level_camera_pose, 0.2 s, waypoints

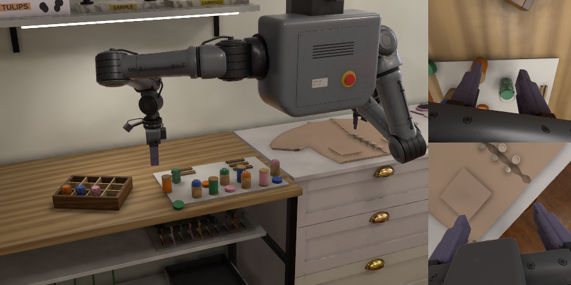R 604 663 1952, 15 88 45, 95 0 -30, 94. L -230 689 1713, -1 100 0, -14 0 99, 50. Camera 812, -1 35 94, 100 2 0
R651666738515588545595500470094 L443672678499600500486500599050

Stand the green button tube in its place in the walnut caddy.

R651666738515588545595500468094 L453672686500600501485499599050
